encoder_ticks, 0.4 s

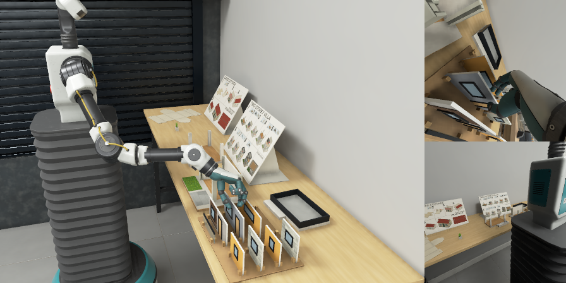R joints 17 43 69 18 -43 -17, 499 -658 104, 6 -57 -82, 100 3 5, 24, tips 15 28 124, 24 66 125, 6 66 125, -10 41 66, -21 39 60. Torso joints 444. Base. Camera 111 -1671 788, 27 88 -38, 96 -29 0
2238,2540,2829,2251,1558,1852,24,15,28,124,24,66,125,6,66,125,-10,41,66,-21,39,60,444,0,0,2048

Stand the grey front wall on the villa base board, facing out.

2239,2536,2821,2249,1564,1849,9,15,35,124,23,59,125,6,58,125,-10,41,65,-21,39,60,444,0,0,2048
